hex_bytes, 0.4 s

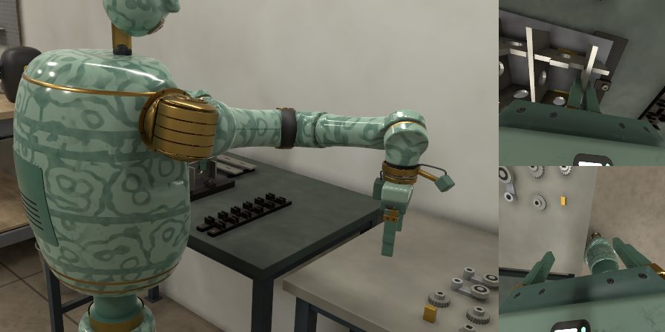R 295 461 958, 0 100 0, -38 0 -92, 110. L -140 573 1683, 0 100 0, 74 1 -68, 6. Base. Camera 650, 1 32 95, 100 -3 0

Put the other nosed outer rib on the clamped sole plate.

8008008008008008000008017FA885800800800FFF800800800
